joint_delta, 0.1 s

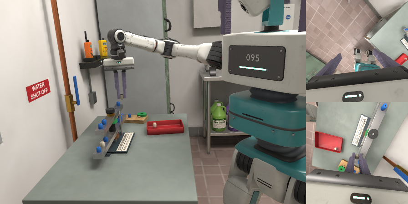R joints 120 85 -104 96 94 -105 124, 383 -511 189, 1 -1 -100, 92 -38 1, 16. L joints 155 31 -119 79 141 -111 60, 381 206 455, 0 -1 -100, 29 -96 1, 128. Torso joints 363. Base. Camera 787 524 459, -46 -85 -27, -87 49 -6

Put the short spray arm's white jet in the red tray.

R484570504620498508569484 B500500500
